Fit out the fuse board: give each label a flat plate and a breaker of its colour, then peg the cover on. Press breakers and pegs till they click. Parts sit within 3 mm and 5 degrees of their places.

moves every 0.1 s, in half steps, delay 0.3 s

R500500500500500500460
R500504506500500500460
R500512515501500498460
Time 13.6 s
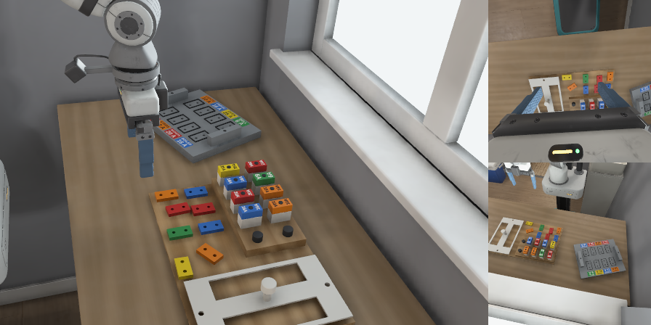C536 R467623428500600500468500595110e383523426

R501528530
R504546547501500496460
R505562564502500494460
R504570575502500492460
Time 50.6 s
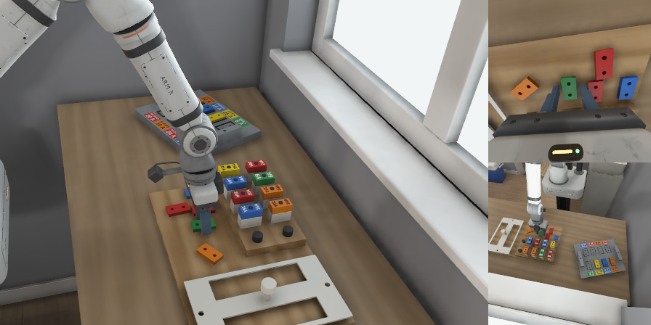C536 R493689461509600502471500596040e441551445

R500498500500500500496
hold
R500500500500500500496
hold
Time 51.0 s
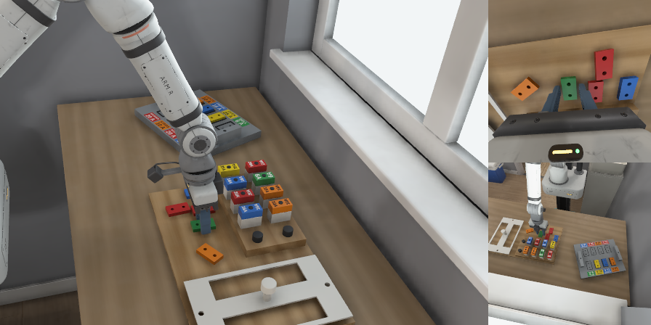C536 R493689461509600502471500596032e441551445

R500500500500500500496
hold
hold
hold
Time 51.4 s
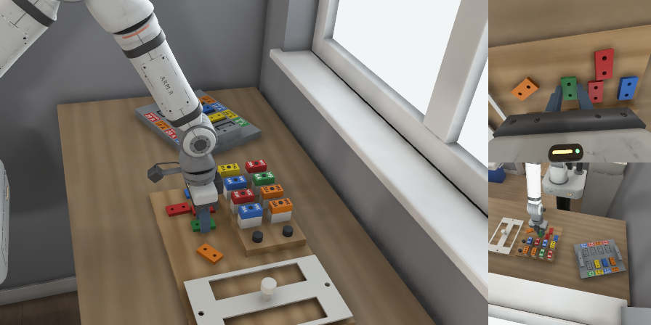C536 R493689461508600502471500596028e441551445

R500486500
R499468502
R501442509
R502422521
R504418547500496500500
R507426573500492500500
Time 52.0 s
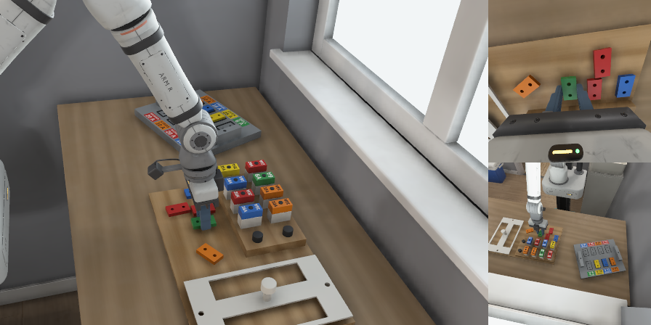C536 R493686461509600502471500596027e439549445

R511450595500488500500
R513474607500486500500
R514492613502486501500
R513500615502486501500
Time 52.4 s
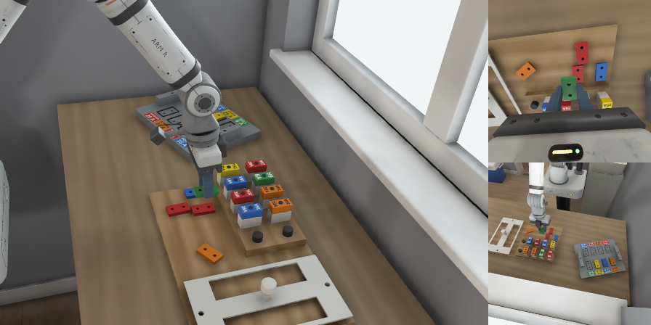C536 R494670470509600503469500595027e430543446

R512500612500486500500
R512500612500486500500
R512500612502488501500
R514500613502488501500
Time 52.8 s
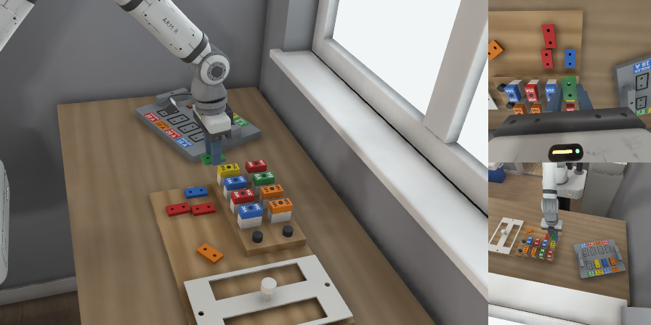C536 R496667494508600503459500591027e431547457

R513498615502486499500
R511498614501486498500
R512500612500488500500
R512502610500488500500
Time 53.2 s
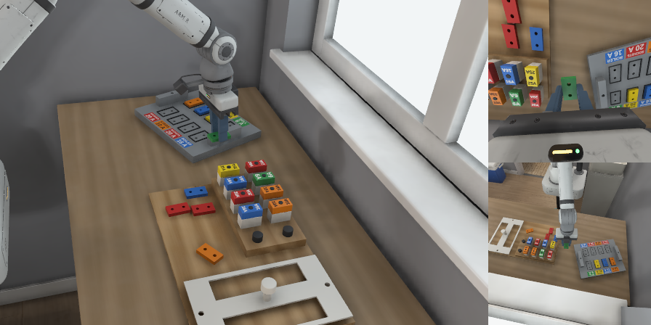C536 R499667518507600504450500587027e434555470

R513510608502486501500
R511522600502486499500
R507548573
R506566544
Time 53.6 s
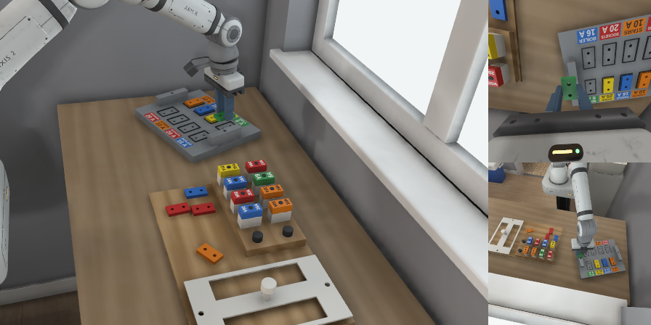C536 R502667543507600504442500582027e436569483

R502558520
R503538505500498500500
R501518498
R501508498
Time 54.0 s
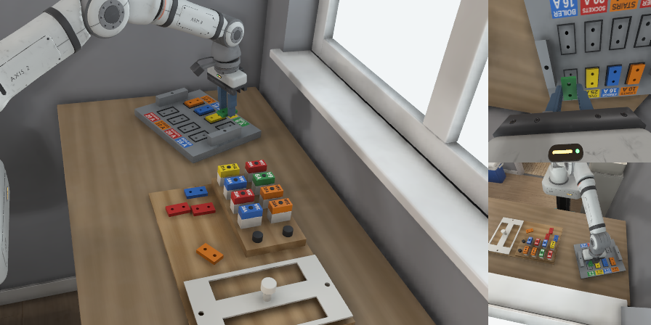C536 R503676559507600505437500578027e439586493

hold
hold
hold
hold
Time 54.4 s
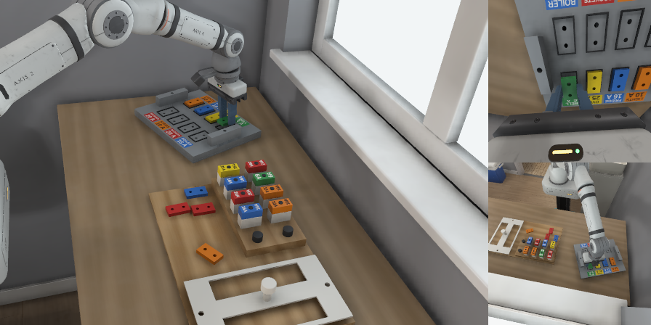C536 R503682560506600505436500577027e440589494

R498506499502500499500
R498514501
R498514499
R500512500
R500510500
R500508500
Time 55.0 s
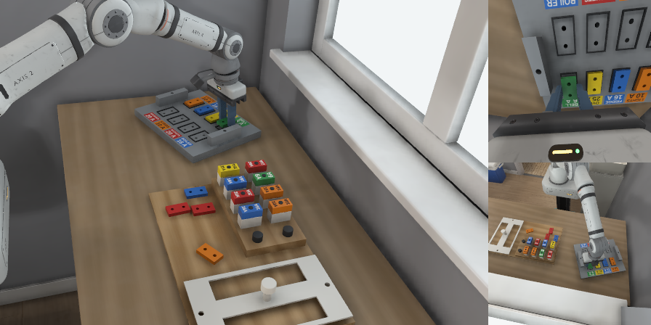C536 R503683560507600506437500577027e440589494

R500506500
hold
hold
R498502499500500500510
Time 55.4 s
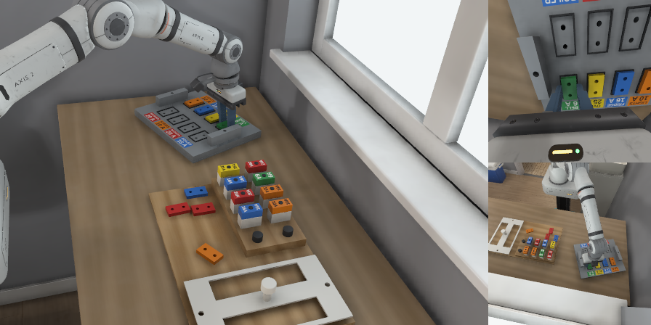C536 R503686560507600506437500577027e440591494

R498502499500500500509
hold
hold
hold
hold
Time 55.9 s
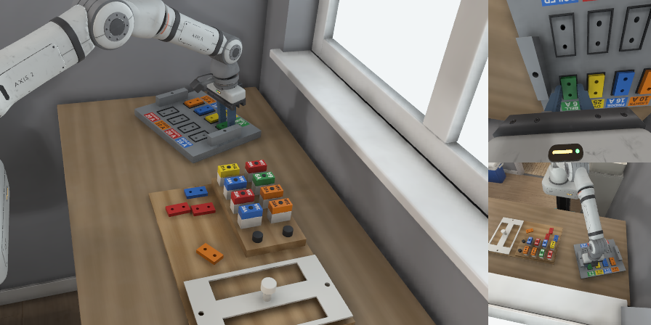C536 R503686560507600506437500577034e440591494

R501488498
R501472498
R500442494
R498418485500500500504
R493412460500504500500
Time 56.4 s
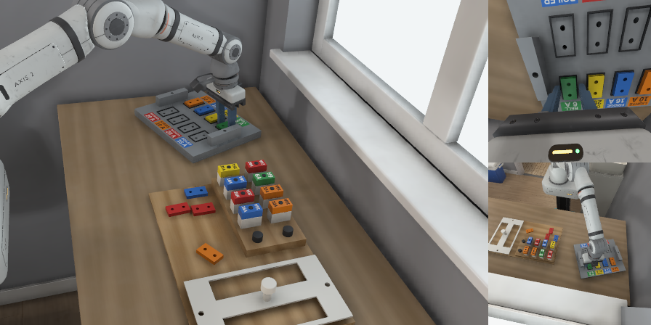C536 R503685560507600506437500577036e440590494

R491422434499508502500
R488448410497512503500
R486476395497514503500
R484500388497514503500
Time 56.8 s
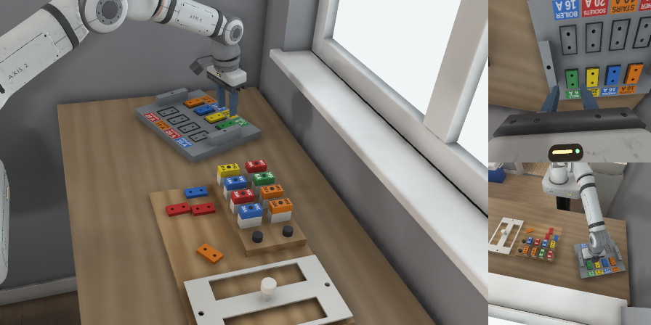C536 R503670556507600506437500578040e437579490

R484512387499514504500
R484516388498514506500
R486516389496514505500
R486516389497514503500
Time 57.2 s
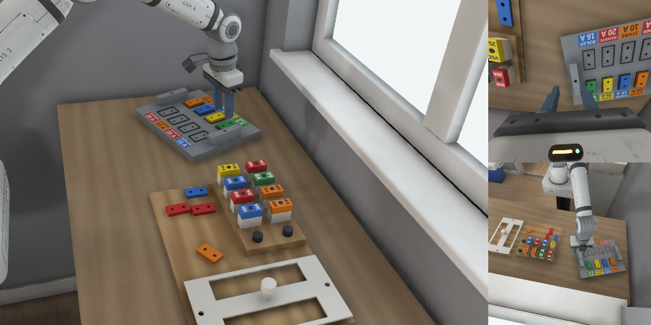C536 R500664534506600504445500584040e434562477

R484518388497514503500
R484516388497514503500
R486516389497514503500
R486518389497514503500
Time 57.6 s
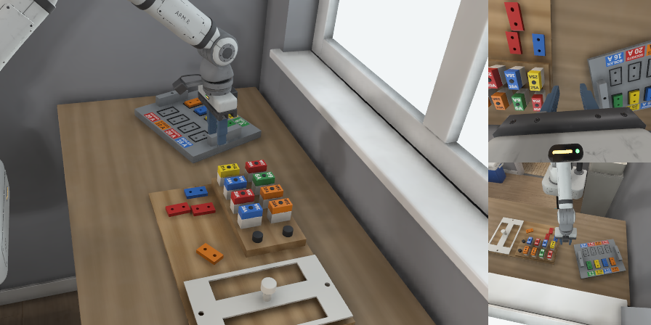C536 R497667510503600503454499589040e433553466

R484522395497512503500
R489538419498510501500
R493554448499506502500
R497552476
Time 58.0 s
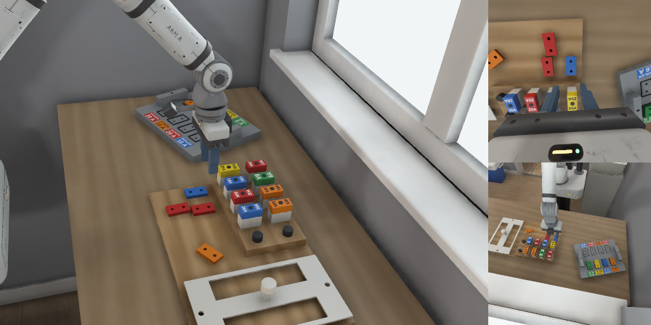C536 R493671486501600501464499593040e433548455

R500536492
R500518500
R499508502
hold
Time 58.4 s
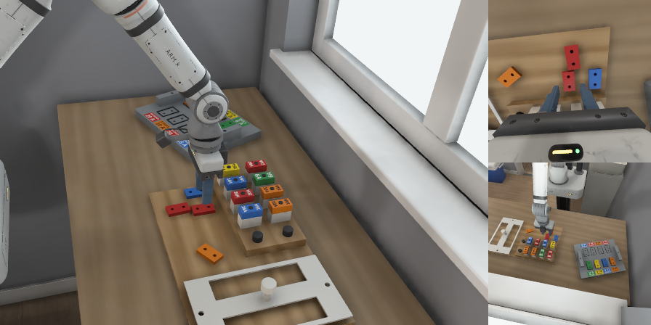C536 R492681474500600501468499595040e437550451

hold
hold
R500510500
R500522500
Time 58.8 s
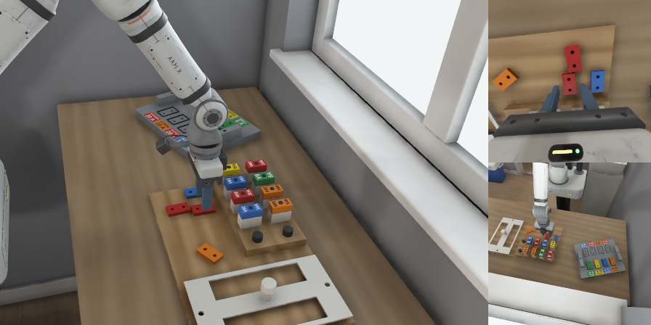C536 R492683474500600500468500595040e439551452

R500528500
R500526500
R498516499
hold
hold
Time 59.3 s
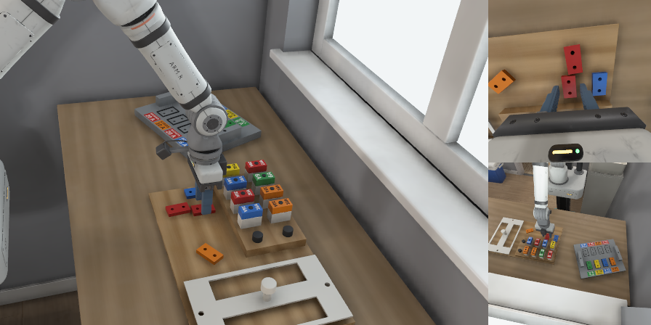C536 R492687474500600500468500595040e441553452

R500498500500500500496
hold
R500500500500500500496
hold
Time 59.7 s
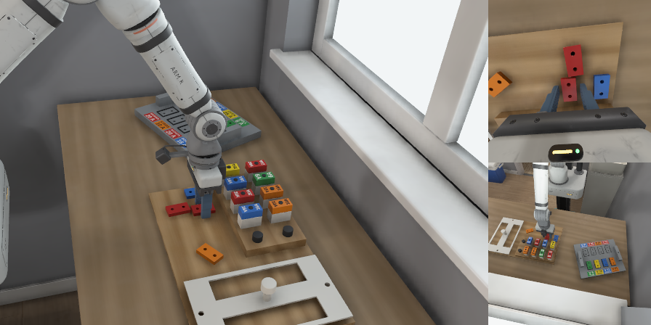C536 R491689474500600500468500595040e442555453

R500500500500500500496
hold
R500498500500500500496
hold
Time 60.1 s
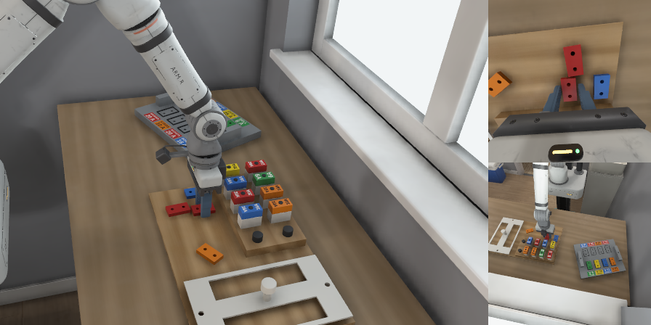C536 R492689474500600500468500595030e442555453

R500500500500500500496
hold
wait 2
R500486500
R498472506
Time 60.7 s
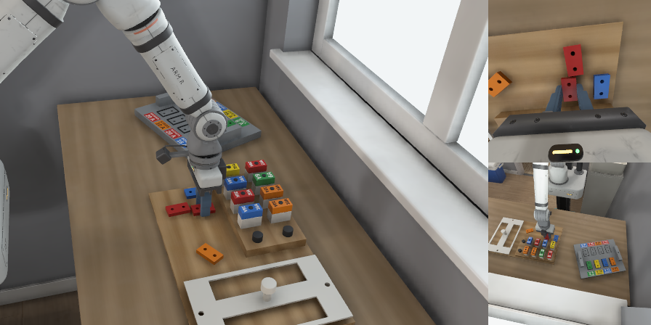C536 R492689474500600500468500595027e442555453

R490462526500498500500
R484462552500494500500
R479472577500492500500
R471486596500490500500
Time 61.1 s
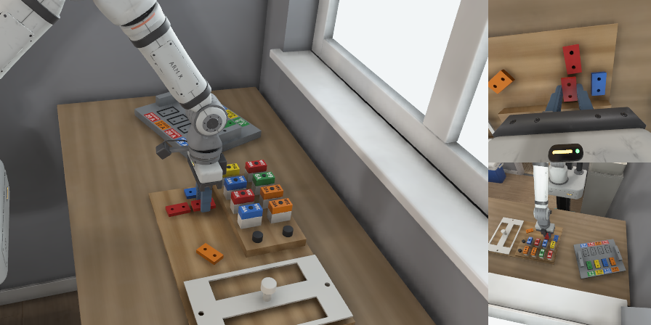C536 R491686475500600500468500595027e440553453

R468492605500490500500
R467492607500490500500
R467494607500488500500
R467494607502488501500
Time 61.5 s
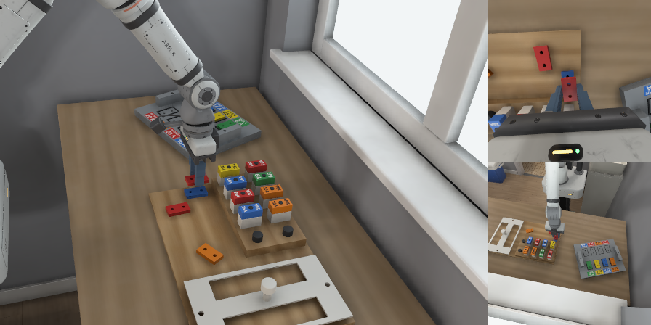C536 R486681492500600500462500593027e435551460

R469492608502490501500
R470492606502490501500
R468492605500488500500
R468494605500488500500
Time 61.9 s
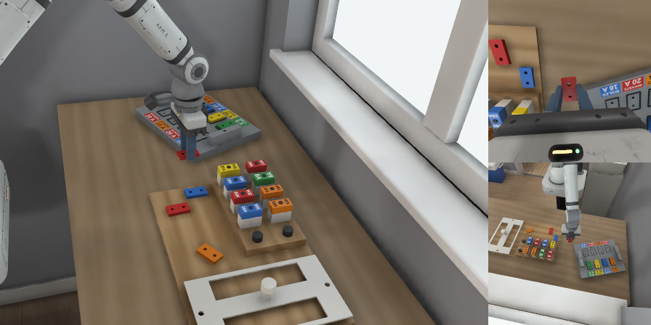C536 R479679515500600500455500589027e430554471

R467492607502490501500
R468492605502490501500
R470492606502490501500
R470494606500490500500
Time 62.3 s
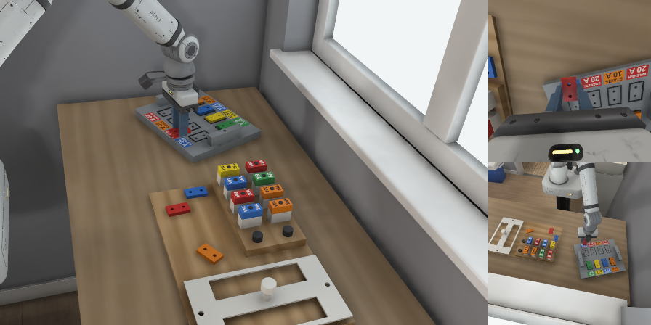C536 R472678538500600499447500585027e426559483

R468494603500490500500
R470494598502490499500
R477504577502492499500
R485518550500494500500
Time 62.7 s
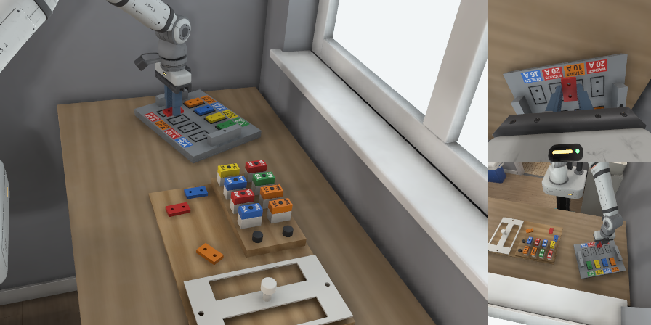C536 R465676561500600499441500581027e422567494

R494526525
R498528508
R500518500
R500508500
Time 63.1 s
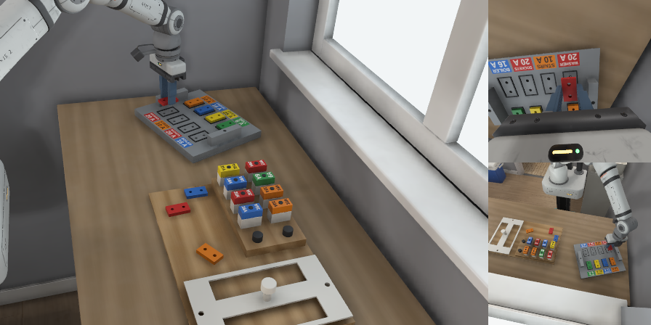C536 R461678575500600499437501578027e419577503

hold
hold
hold
hold
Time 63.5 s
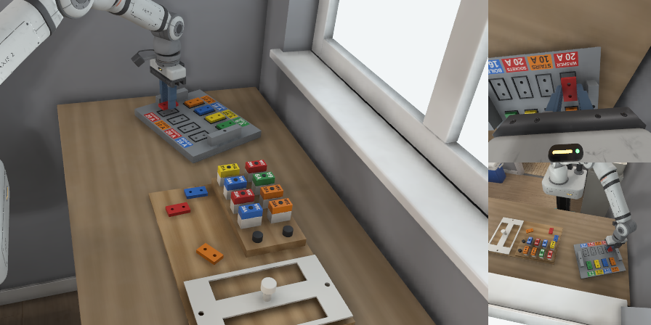C536 R461682576500600500437500578027e420580504

R499506496
R498510493502498499500
R497510495
R498506499
R500510500
R500512500
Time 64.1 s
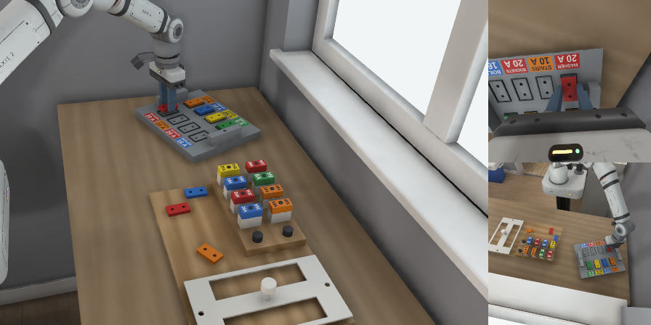C536 R461683575501600501436500577027e420580504

R500510500
R500506500
R500506500
R500508500
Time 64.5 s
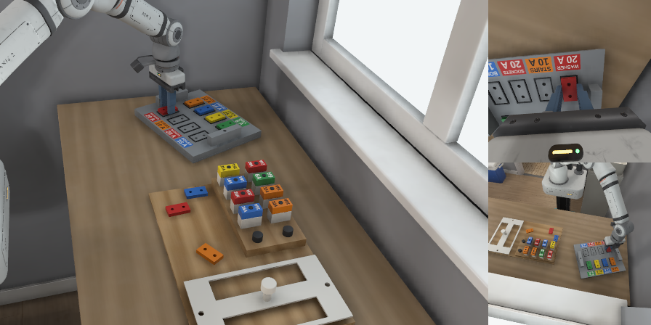C536 R461685575501600501436500577027e420581504

hold
R500506500500500500500
R500506500
hold
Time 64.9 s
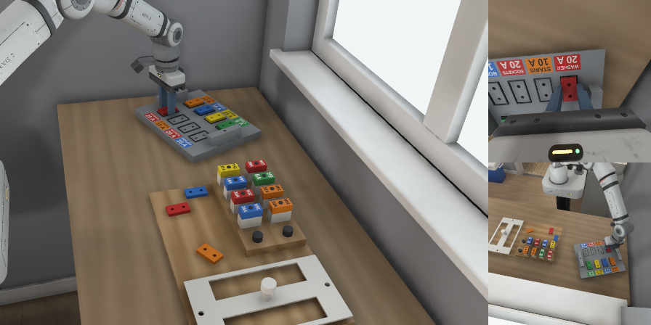C536 R461685575500600501436500577027e420581504

hold
R499504502
R501502502
hold
R500504500
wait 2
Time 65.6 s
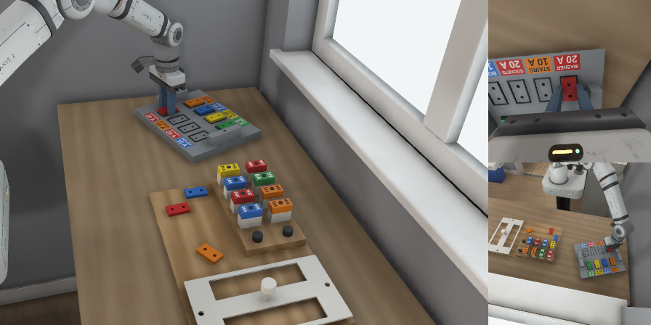C536 R461686575500600501436500577027e420582505

hold
R500504500500500500510
R500504500500500500509
hold
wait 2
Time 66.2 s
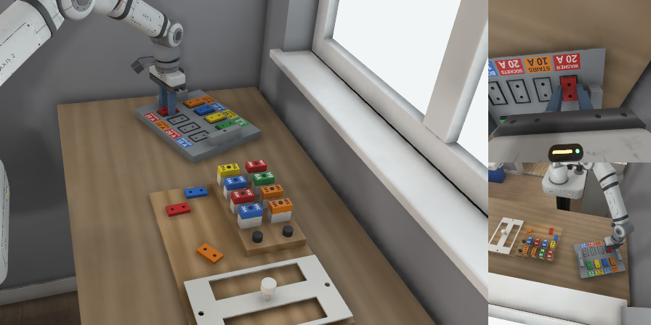C536 R461686575501600501436500577027e420582505

hold
R501504498
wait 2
R501492498
R501476496
R502446494
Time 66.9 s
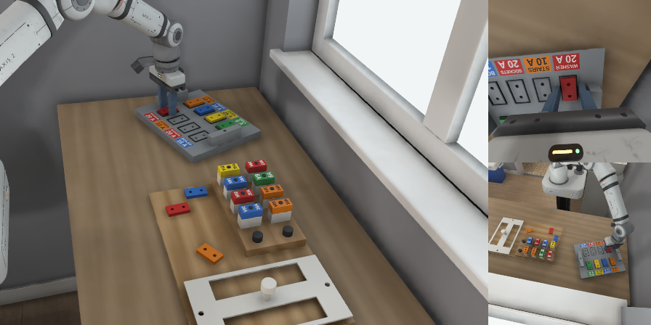C536 R461686576501600501436500577036e420582505

R502424486500502500504
R509422465500508500500
R516432440500516500500
R521454417499524502500
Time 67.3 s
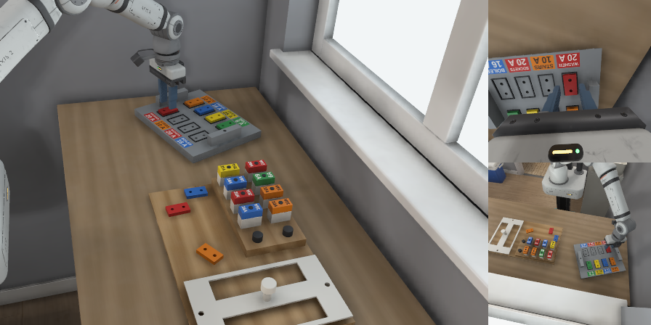C536 R461678575501600501436500577036e420578503

R525478405499530502500
R527498399500532500500
R528506396498532499500
R526508393498532499500
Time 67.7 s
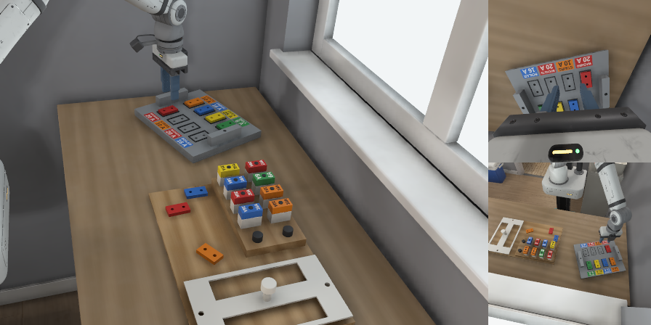C536 R465666561500600501448499585040e419564494

R528510396500530500500
R528510396500530500500
R528510396499530502500
R528510396499530502500
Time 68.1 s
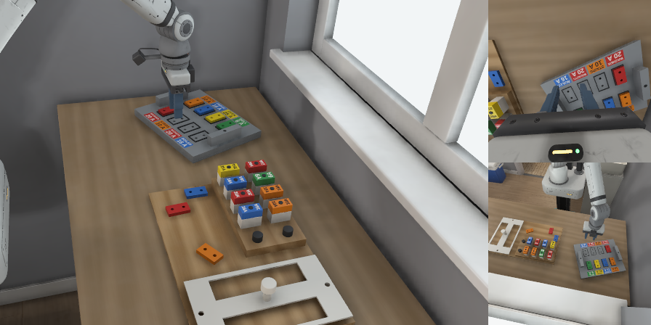C536 R471667538501600501469500595040e421555482

R528510396498530499500
R526508395498530499500
R526508395498530499500
R528510396500530500500
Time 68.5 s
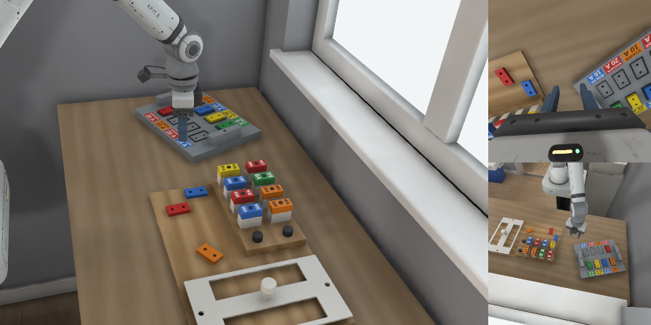C536 R477670516500600501492499600040e424549471

R528510396500530500500
R528508396498532499500
R528508394498530499500
R528510394500530500500
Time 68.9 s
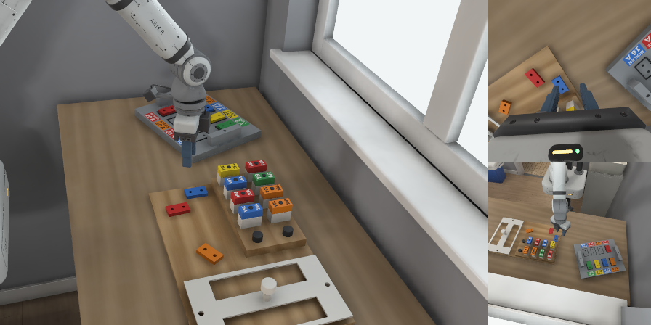C536 R483672493500600501514499599040e428546460

R528510396500530500500
R526510395498530499500
R526510395498530499500
R527508397500530500500
